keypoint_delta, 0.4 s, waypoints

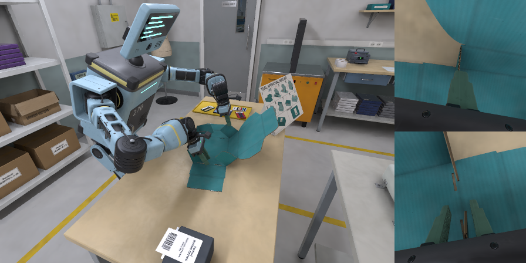R 33 619 770, 48 88 -7, -18 2 -98, 32. L 167 547 997, 28 96 -9, -26 -2 -97, 0. Base. Camera 650, -1 51 86, 100 2 0

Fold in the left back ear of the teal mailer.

R524511495497501484503500516 L504528500492503502492503502 B500500500
